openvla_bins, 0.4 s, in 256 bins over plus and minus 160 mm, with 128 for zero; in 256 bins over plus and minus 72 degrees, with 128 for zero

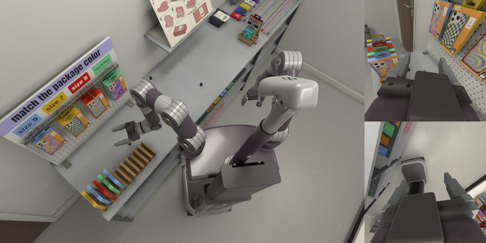R 420 -116 1405, -2 42 91, 99 -9 7, 94. L -352 83 1224, -94 34 7, -28 -87 41, 74. Base. Camera 1435, 2 -42 -91

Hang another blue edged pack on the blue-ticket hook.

128 128 128 128 128 128 255 126 214 129 128 108 93 201 128 128 128
